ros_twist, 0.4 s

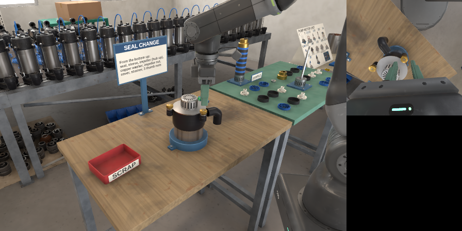R 409 -230 197, 0 0 -100, -10 100 0, 36. Camera 400 492 534, 13 -86 -49, -99 -15 -1

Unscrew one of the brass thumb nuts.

twist: {linear: {x: -0.003, y: 0.001, z: -0.018}, angular: {x: 0.00, y: 0.00, z: 0.00}}
gripper: {position: 0.036}
